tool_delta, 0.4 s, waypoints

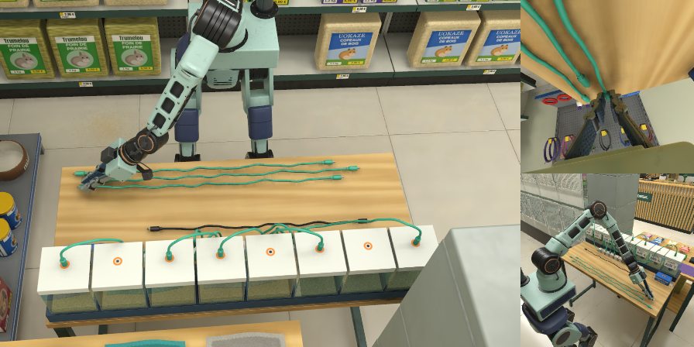R -399 1443 931, -70 72 -6, 8 0 -100, 12. Camera 2280, 5 82 56, 100 -6 0

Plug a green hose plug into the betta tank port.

R467516451499513517488
